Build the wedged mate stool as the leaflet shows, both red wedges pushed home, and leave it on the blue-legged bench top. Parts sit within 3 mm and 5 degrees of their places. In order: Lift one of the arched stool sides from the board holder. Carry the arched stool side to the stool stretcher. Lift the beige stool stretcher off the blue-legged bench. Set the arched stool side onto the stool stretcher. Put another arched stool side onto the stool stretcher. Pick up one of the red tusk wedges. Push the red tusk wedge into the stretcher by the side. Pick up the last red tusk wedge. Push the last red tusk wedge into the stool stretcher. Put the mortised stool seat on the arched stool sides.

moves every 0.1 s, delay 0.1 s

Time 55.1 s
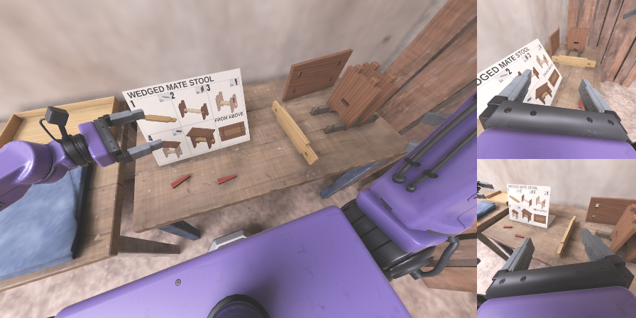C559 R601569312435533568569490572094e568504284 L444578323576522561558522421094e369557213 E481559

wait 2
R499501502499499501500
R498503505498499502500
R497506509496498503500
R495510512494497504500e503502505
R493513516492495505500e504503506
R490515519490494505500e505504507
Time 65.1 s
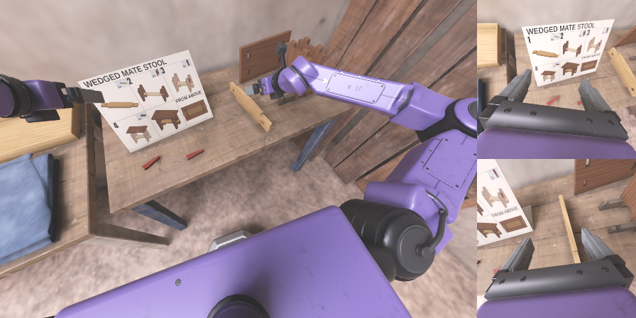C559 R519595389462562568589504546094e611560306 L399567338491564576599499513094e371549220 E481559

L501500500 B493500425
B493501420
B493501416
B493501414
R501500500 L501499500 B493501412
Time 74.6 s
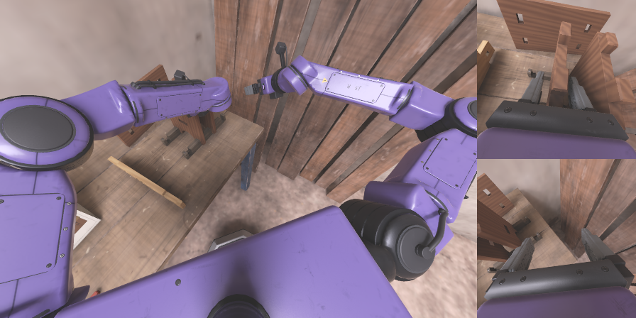C559 R519595389462562568589504546094e611560306 L447604371432559544554500584022e434543286 E481559

L499500500500500500478
hold
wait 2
R485502493500500499494 L500486500
R470504487500499499486 L500471500500501500500
R453507479500498498500 L498456500500502500500
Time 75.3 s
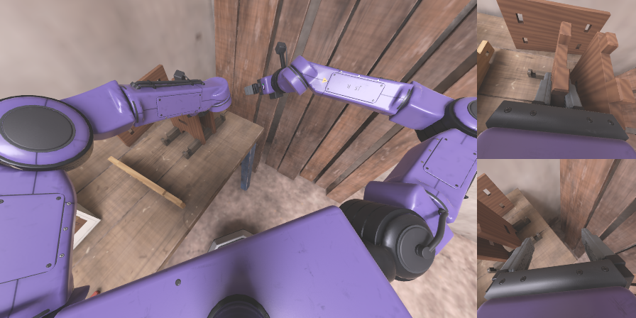C559 R516595388462562568589504546080e608558308 L447602371432559543554500584022e434541285 E481559

R445507475501498498492 L496451499499505499500
R441508472 L493455500497510499500
R440509472501498498492 L490462501495515498500
R440509472 L489471502494519498500
R442508474500498498496 L488475501494520497500
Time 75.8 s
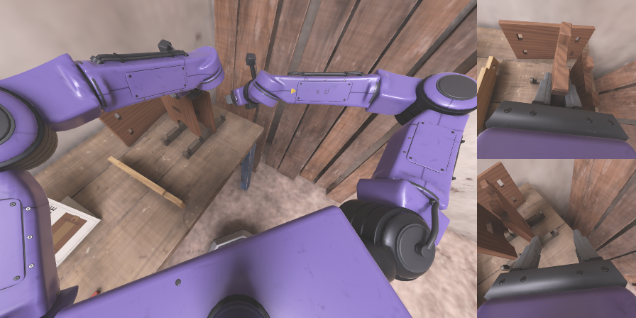C559 R493599378462563568587501549064e591552320 L445584372440563549565503576022e425532279 E481559

R449507477 L488477500494520497500
R460505481501498499500 L488477500494520497500
R476503488 L489477500494520497500
L489478500494520497500
R499500499500500500500 L489478500494520497500
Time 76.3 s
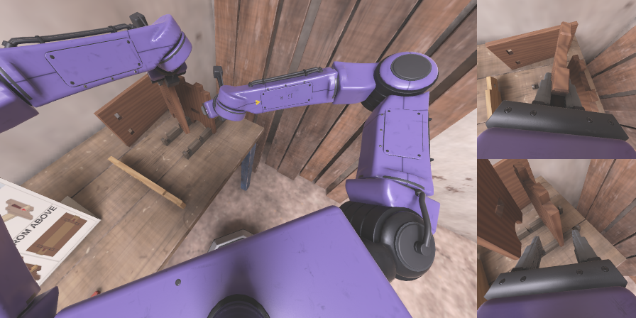C559 R474602369462563567586499550060e577549325 L440574372460571558585505552022e411531272 E481559

L489479500494519497500
L490481500495516498500
L492486499496513498500
L496491500
L498495500
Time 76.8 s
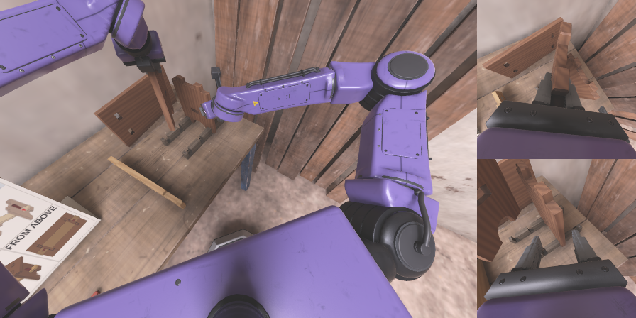C559 R474602369462563567586499550060e577549325 L436567372477577560595505529022e404531268 E481559

hold
hold
hold
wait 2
L501499498
R500499499
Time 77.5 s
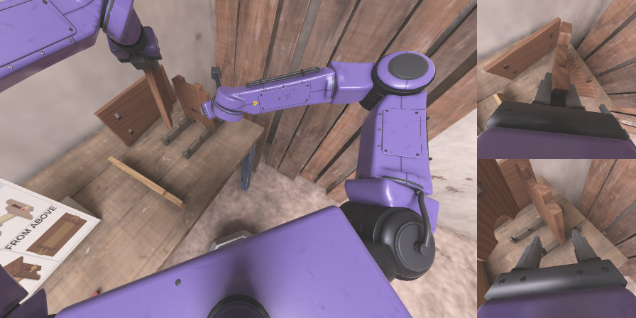C559 R474602369462563567586499550060e577549325 L435566372479578560596505527022e403532268 E481559

hold
hold
hold
hold
B497500503
B490500513
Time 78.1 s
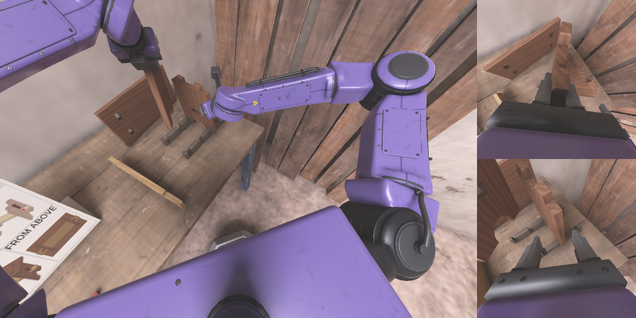C559 R474602369462563567586499550060e577549325 L435566372479578560596505527022e403532267 E481559

B479499530
R500498497 L500497496 B467498551
B457497569
R497497495 L497496494 B449495580
R498498497 L498497496 B444494587
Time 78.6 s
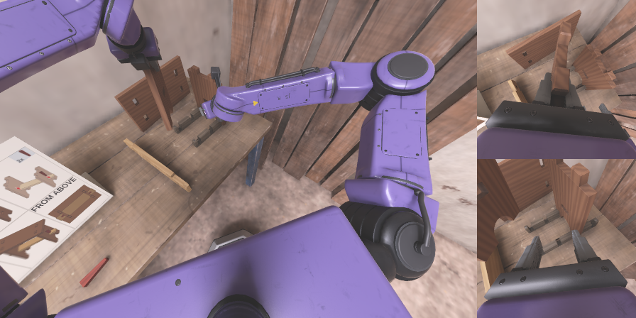C559 R474602369462563567586499550060e579549325 L435566372479578560596505527022e403532272 E481559

B441494589
B441494585
B443494581
B449494574
B456495562
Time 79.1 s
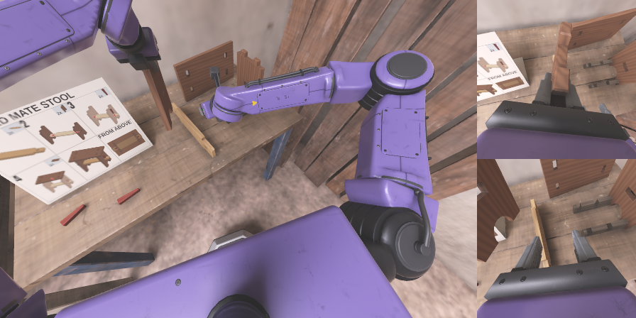C559 R474601369462563567586499550060e578549326 L434565372479577560596505527022e403532273 E481559

L501500502 B465496546
R502501502 B476497529
R503501502 L504500503 B488497513
R503501503
L502501504
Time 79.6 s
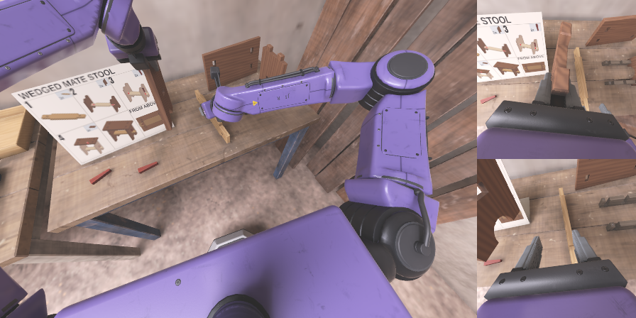C559 R474601369462563568586499550060e577549326 L435565372479577560596505527022e403532268 E481559

hold
hold
hold
hold
hold
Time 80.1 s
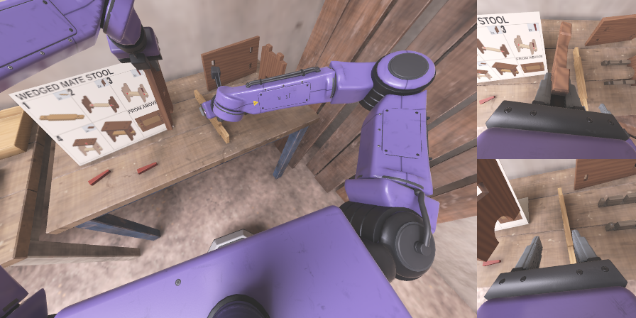C559 R474601369462563567586499550060e577549325 L435566372479578560596505527022e403532268 E481559

R501509510 L504509502501500499500 B500500500
R501518520 L508519503
R502529531499500500500 L512531505502500498500
R502535537 L514536507502501498500
R501539537 L513534506502501498500
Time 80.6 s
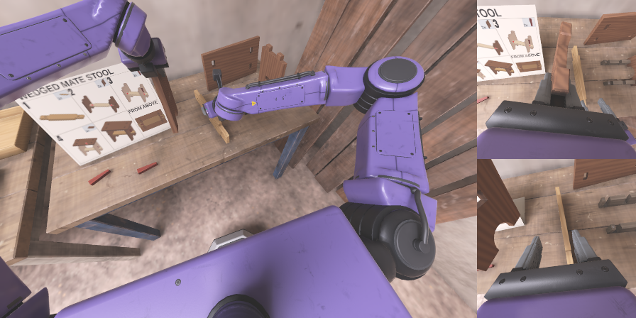C559 R474610378462564567586499550060e576554327 L438575374481577561596502527022e402535270 E481559

R498540532499500500500 L510526504501501498500
R496535523 L506514501
R494528516
R496517508
R498508503
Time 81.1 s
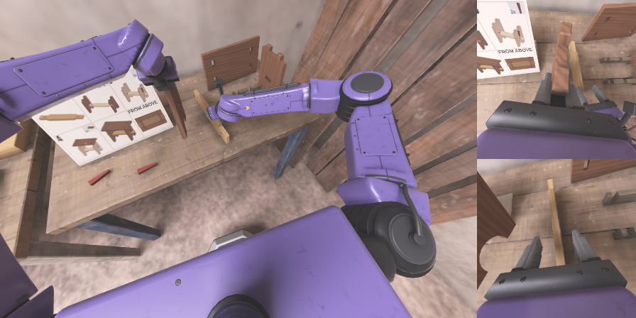C559 R473623388462565566586500550060e571561329 L441582375483577562597500526022e402538272 E481559

hold
hold
R498510504
R496520508
R494527510
R494526510
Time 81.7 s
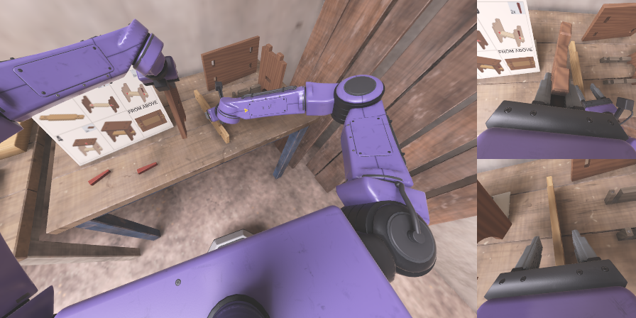C559 R472627390462565566586500550060e569564330 L441582375483577562597500526022e402538272 E481559

R495524510
R495522508
R497515506
hold
hold
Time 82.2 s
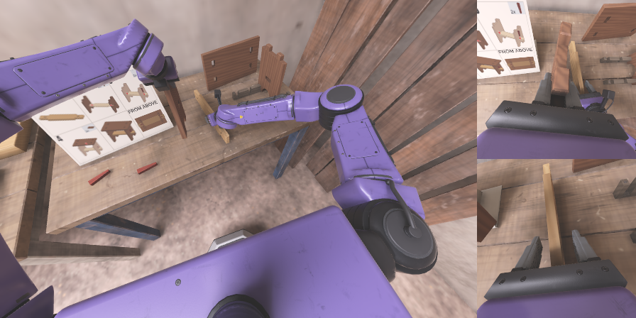C559 R470638394462565566586500550060e564570331 L441582375483577562597500526022e402538272 E481559

R500499499500500501460
R500499499500500500460
R500499500500500500460
R501499500500500500472
hold
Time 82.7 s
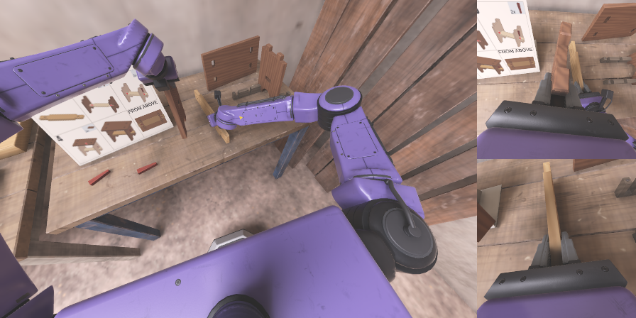C559 R470638394462565566586500550022e563570331 L441582375483577562597500526022e402538272 E481559

hold
hold
hold
R500483500501500500500
R500467502503499500500
R500457507508496499500
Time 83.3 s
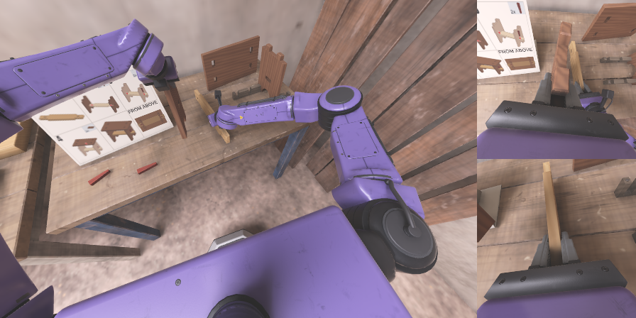C559 R470638394462565566586500550022e564570331 L441582375483577562597500526022e402538272 E481559

R501462512514493498500
R502470516519491497500
R503476518521490496500
R504479518521490496500
R505479517521490496500
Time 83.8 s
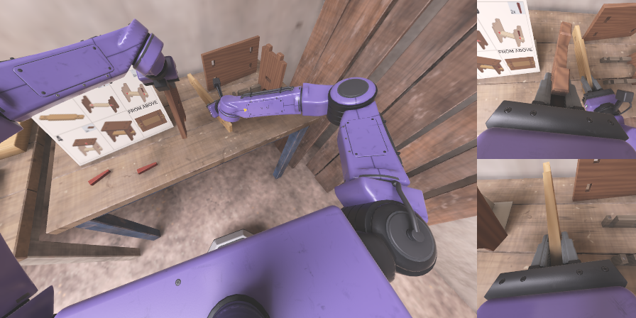C559 R470622400456550574580484558022e568565330 L441582375483577562597500526022e402538272 E481559

R507480515521490495500
R508481514521490495500
R510483513520491494500
R511484512520491494500
R513485510521492494500
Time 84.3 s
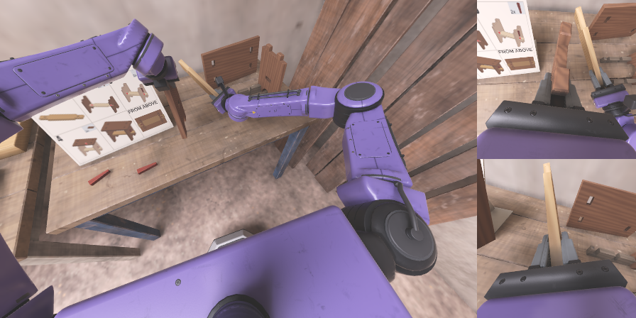C559 R473615407448532579569462561022e573567330 L441582375483577562597500526022e402538272 E481559

R515486508521492494500
R517488506521492493500
R519489505520492492500
R520490503520492491500
R522492500520492491500
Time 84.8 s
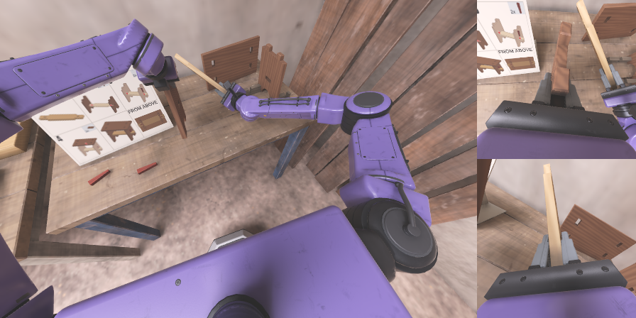C559 R480609411440513579556437553022e581572327 L441582375483577562597500526022e402538272 E481559

R523492496519491490500
R524493492518490490500
R524492489516488489500
R524492485515487489500
R524492482513486488500
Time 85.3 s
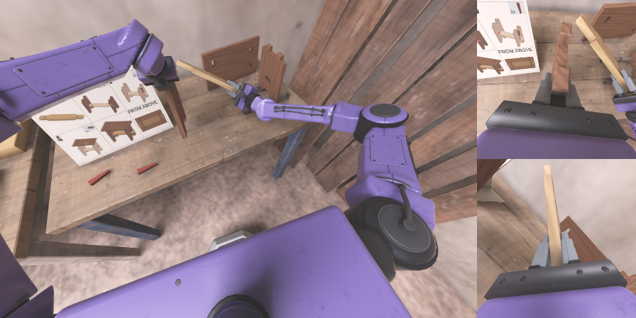C559 R489606409429502571537416540022e592577322 L441582375483577562597500526022e402538272 E481559

R524493478512486488500
R524493476511485487500
R524494473509484487500
R523494471508483487500
R520495470506484487500
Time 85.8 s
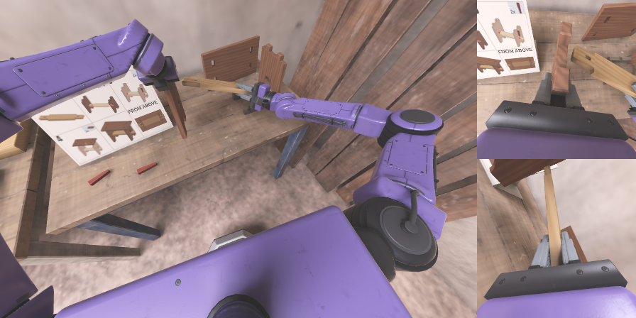C559 R500604400416506554512405529022e603573315 L441582375483577562597500526022e402538272 E481559

R505497474504488490500e504472494
R489498480502493494500e496480501
R484498488
R489498494
R497498498
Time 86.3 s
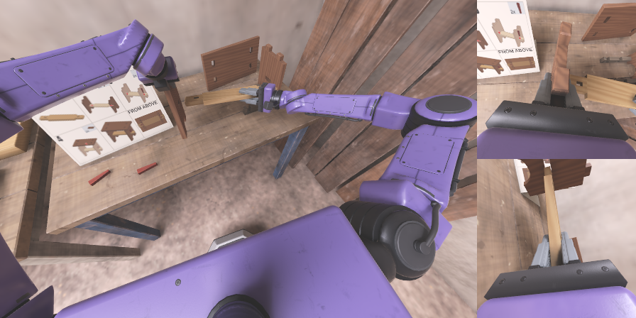C559 R501603390410516541494403524022e605562312 L441582375483577562597500526022e402538272 E481559

R500499499500499501500
R501499499
hold
hold
hold
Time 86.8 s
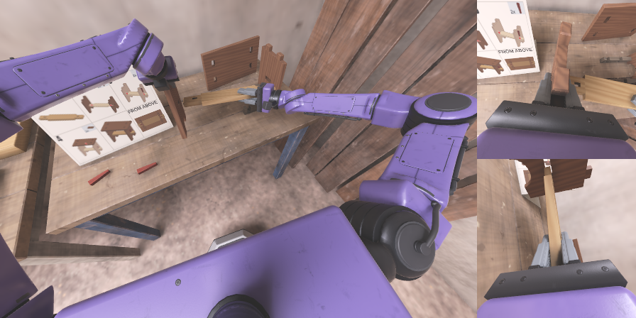C559 R501603389410516540494403524022e605561312 L441582375483577562597500526022e402538272 E481559

hold
R500498499
hold
R500498499
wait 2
R497498497501498501500
R494497495501497502500
R489498494
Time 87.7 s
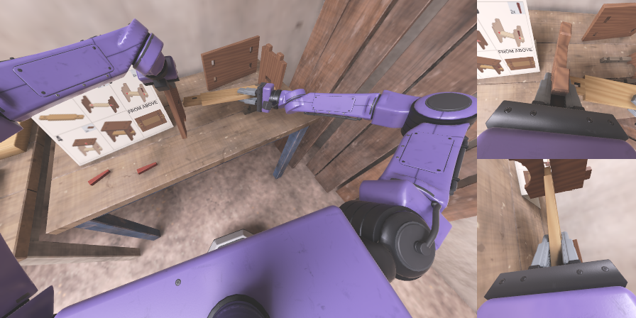C559 R500602389409515538494403523022e604561313 L441582375483577562597500526022e402538272 E481559

R487498495500498501500
R485499495
R486498495
R491499496
hold
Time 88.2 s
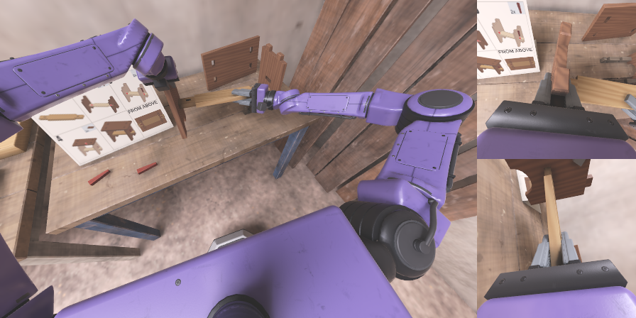C559 R494602387408515537494403523022e602561315 L441582375483577562597500526022e402538272 E481559

R499499499
hold
hold
R489499496
R478499493
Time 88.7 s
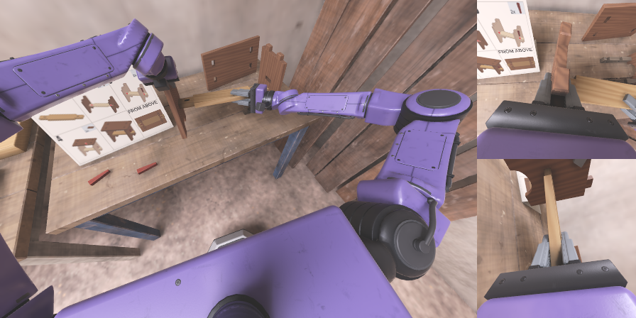C559 R494602387408515537494403524022e602561315 L441582375483577562597500526022e402538272 E481559

R469498490e491514509
R469499490e490514509
R473499492e491515508
R479499493
R488498496
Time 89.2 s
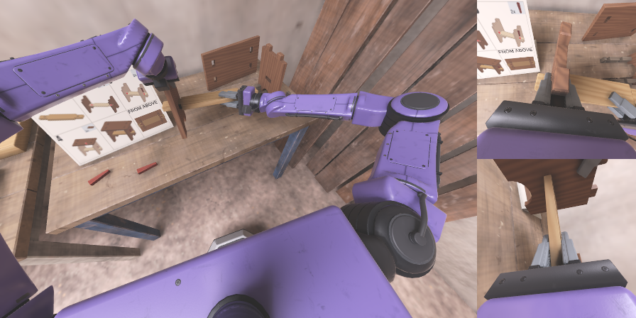C559 R481602383408515537494403524022e597567319 L441582375483577562597500526022e402538272 E481559

R495499497500500500540
R498499498500500500540
R500500499500500500522
R500500499
hold
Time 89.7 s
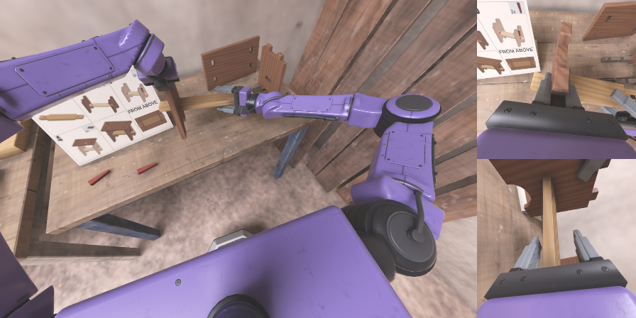C559 R479602383408515537494403524064e597567319 L441582375482577562597501526022e403538272 E481559

hold
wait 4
R516497493
R532495487
R550493480499501501500
R556493478497502503500
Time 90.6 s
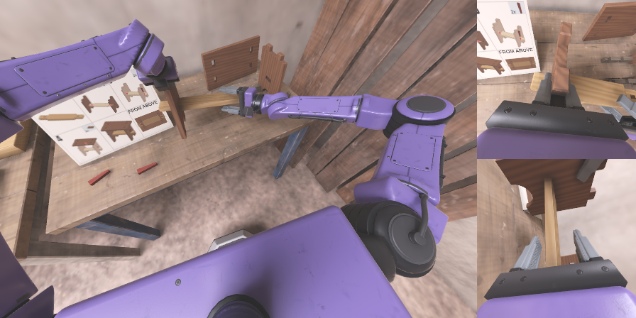C559 R486601380408515537494403524064e601566316 L441582375482577562597501526022e403538272 E481559

R547500482492505506500
R533507488488508510500
R521512494485511512500
R518511499484513512500
R518506501484513512500
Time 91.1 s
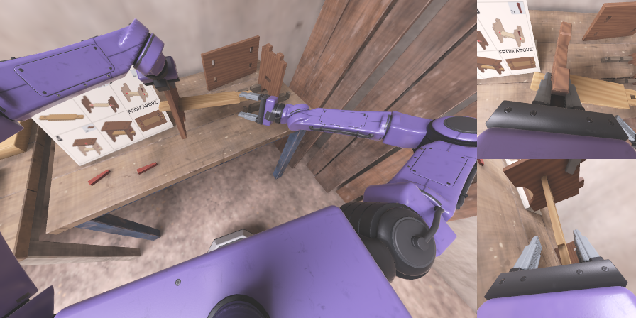C559 R502603375411510545509408537064e614568303 L441582375482577562597501526022e403538272 E481559

R518501503485514512500
R517495506485515511500
R516489510485516510497
R515481514486517509500
R515473518487518509500
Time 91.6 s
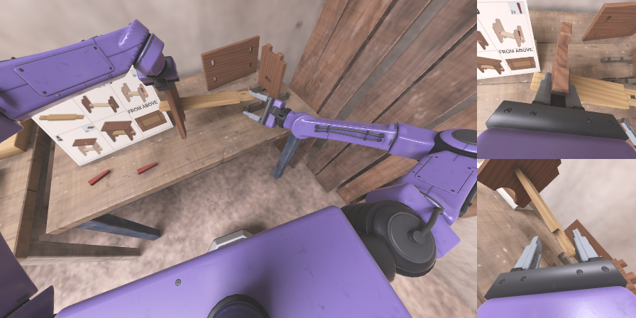C559 R511601378423509563536423554061e619571297 L441582375482577562597501526022e403538272 E481559

R514463523487519507500
R513455527488519506500
R511448531489519503500
R510446533489519502500
R513448535488519502500
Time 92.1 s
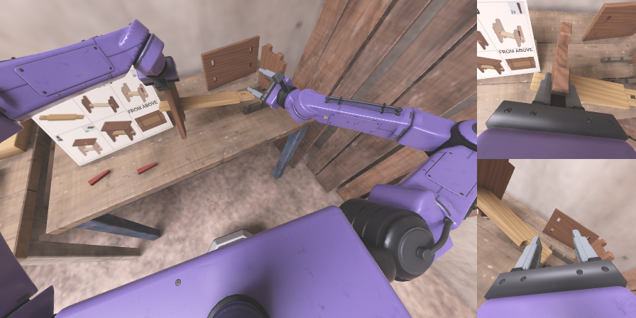C559 R516584389441514579555436553061e618566298 L441582375482577562597501526022e402538272 E481559

R518454536486518503500
R525465535484517505500
R530476534483516507497
R535490531482514509500
R537500529482512510500
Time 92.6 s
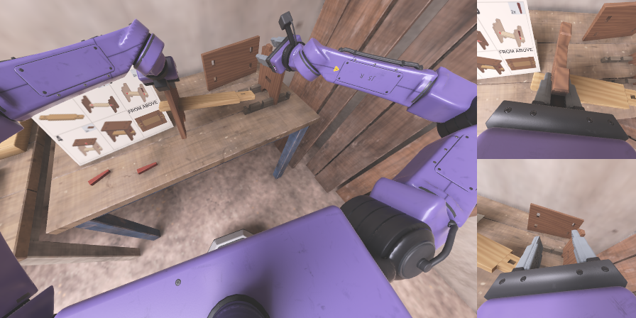C559 R527568406462532587574454550058e611550303 L441582375482577562597501526022e403538272 E481559

R540511526481510510500
R540518524481509511500
R542525522481508512500
R542530521481507512500
R540535521482506512500
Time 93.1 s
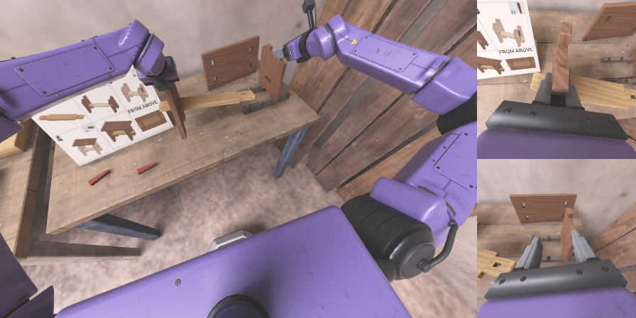C559 R542574416466548581585479548058e610550303 L441582375482577562597501526022e403538272 E481559

R535537523483505511500
R520535525488504508500
R505528525493502505500
R496517517
hold
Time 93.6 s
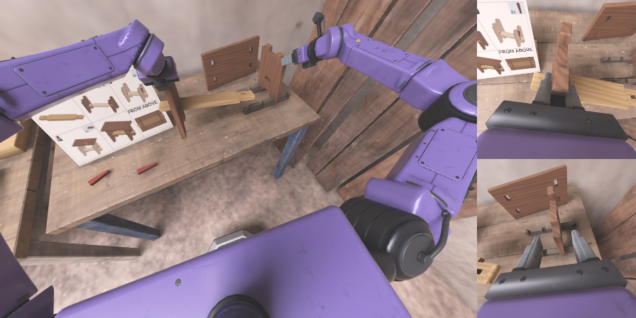C559 R552589426463559572589500546058e606553309 L441582375482577562597501526022e402538272 E481559

hold
hold
R500499499
hold
E500498
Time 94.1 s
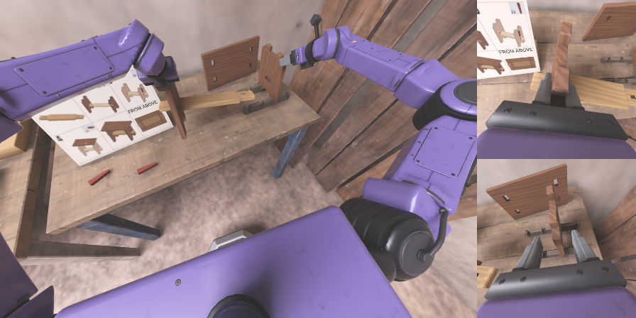C559 R552590428463559572589500545058e605553311 L441582375482577562597501526022e402538272 E481559

E504481
E510453
E516426
E519414
E516426
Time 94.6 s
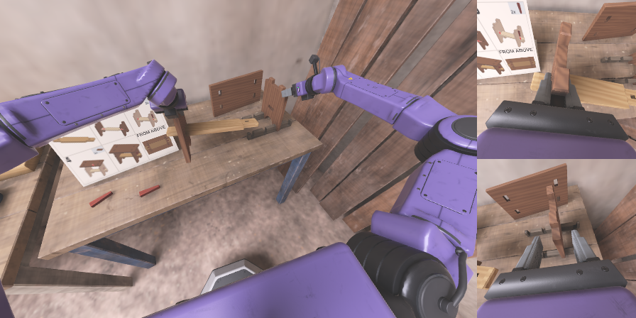C548 R559593423466559573591500542058e607556304 L447585374485577562597501522022e404541273 E483548

hold
hold
hold
hold
hold
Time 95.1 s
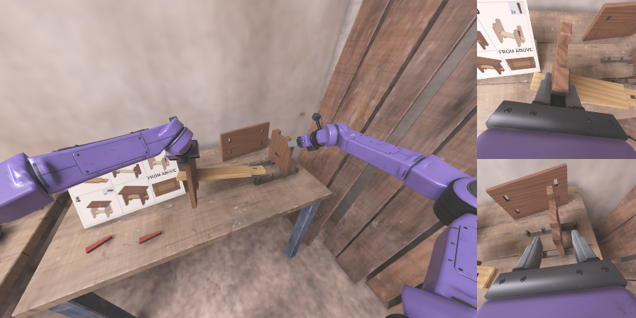C536 R568597417469559575593500538058e611560296 L453589374488577563598501518022e406545275 E486536

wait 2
R497505507
R494511514
R491516520
R491516520
R492515519
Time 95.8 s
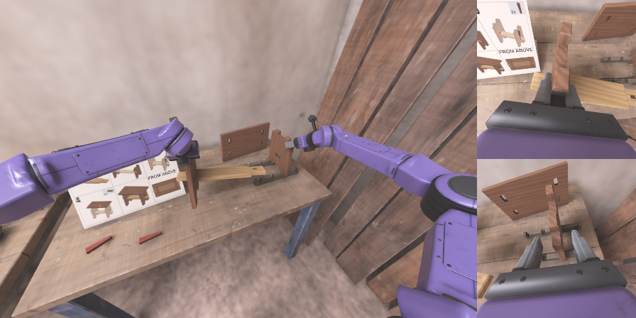C536 R566601422469559575593500538058e607561300 L453589374488577563598501518022e406545275 E486536

R493514518
R493513517
R493513517
R493513517
R494512515
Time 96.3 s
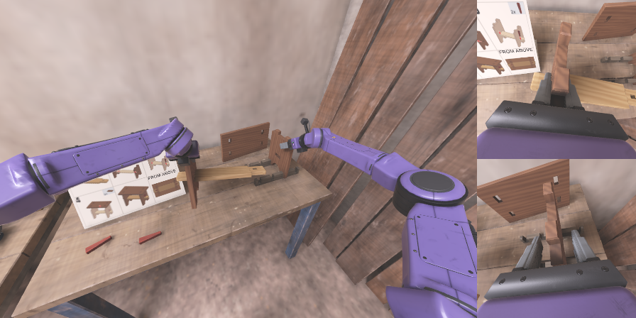C536 R562608431469559575593500538058e598566309 L453589374488577563598501518022e406545275 E486536

R496508510
hold
hold
R500498499501500500460
R500498499501500500460
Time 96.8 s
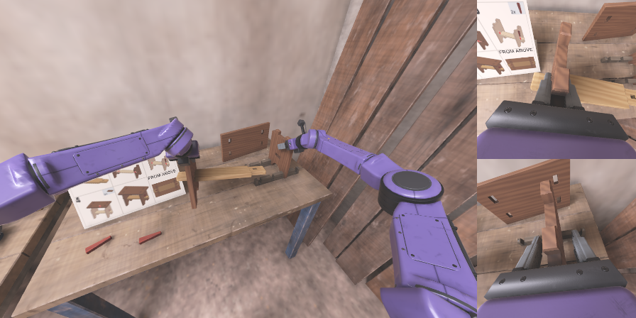C536 R561611434469559575593500538054e594568311 L453589374488577563598501518022e406545275 E486536

R500499499500500500460
R500499499500501500477
hold
hold
hold
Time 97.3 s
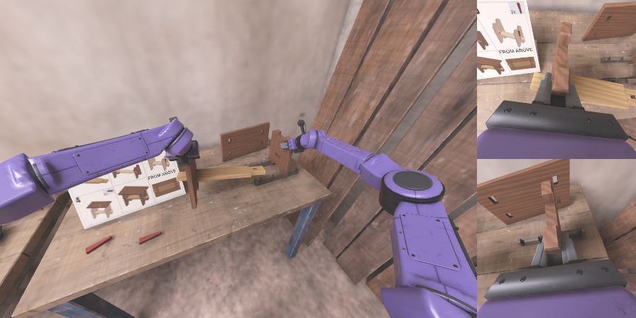C536 R561611434470559575593500537022e595567311 L453589374488577563598501518022e406545275 E486536

R500484500
R500469499
R498453496501501499500
R495450489501503499500
R486463474500507498500
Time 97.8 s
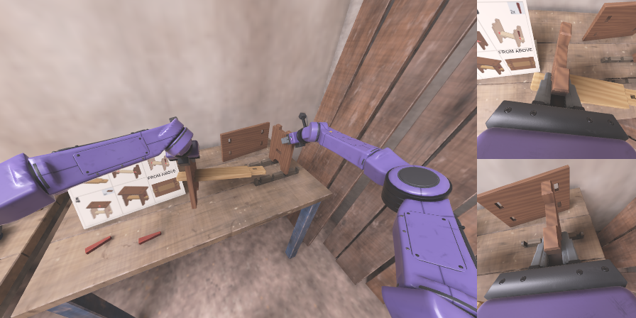C536 R561601433471560575593500536022e594564310 L453589374488577563598501518022e406545275 E486536

R477480458498511498500
R469494447495512501500
R465496443493511505500
R466496440490509507500
R470497438488507506500
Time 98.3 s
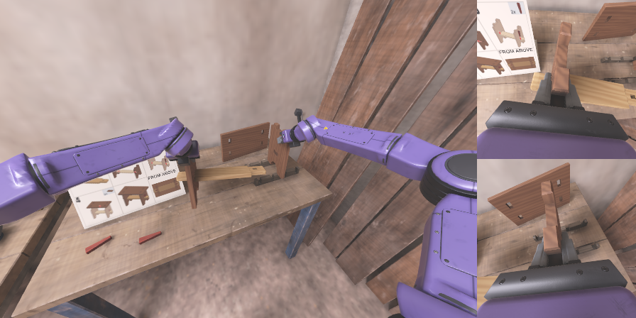C536 R550594415482564575598502522022e599549301 L453589374488577563598501518022e406545275 E486536

R479499435486504501500
R485501437486500497500
R482501452490499496500
R476500471
R479499488
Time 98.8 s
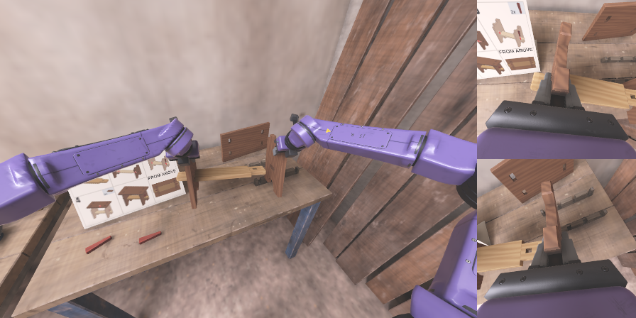C536 R541594391485576563598505517022e603542293 L453589374488577563598501518022e406545275 E486536

R487499496
R496499499500499500500
R500498498
R501498498
hold
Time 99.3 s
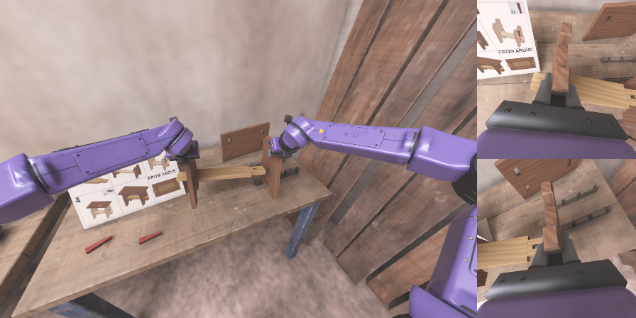C536 R537594389485577562598505517022e601540293 L453589374488577563598501518022e406545275 E486536

hold
R495498498501500500500
R491497496
R487496495
R486496495501500500500
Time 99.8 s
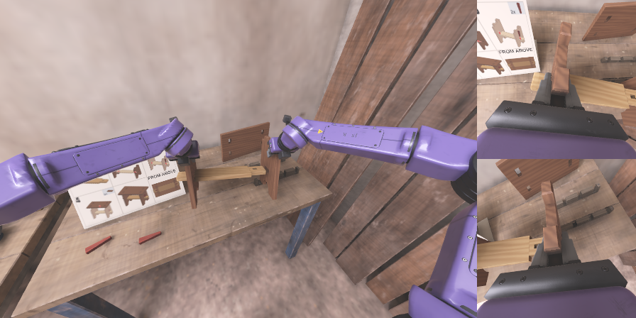C536 R535594389485577562598505517022e600539294 L453589374488577563598501518022e406545275 E486536

R485497496
R487498497
R491498497
L501498499501500499500
hold
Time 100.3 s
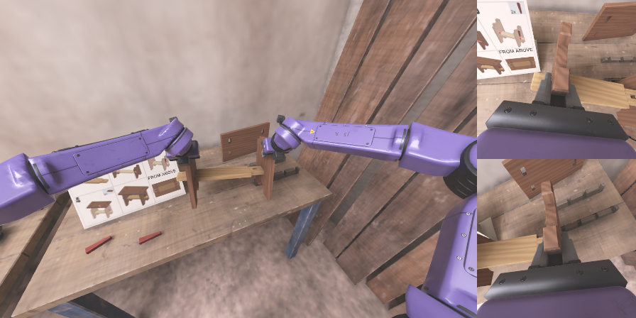C536 R530593388485577563598505517022e597538295 L453589374488577563598501518022e406545275 E486536

hold
hold
R491496498501500499500
R481494496
R473492495501500498500
R471491494501500498500
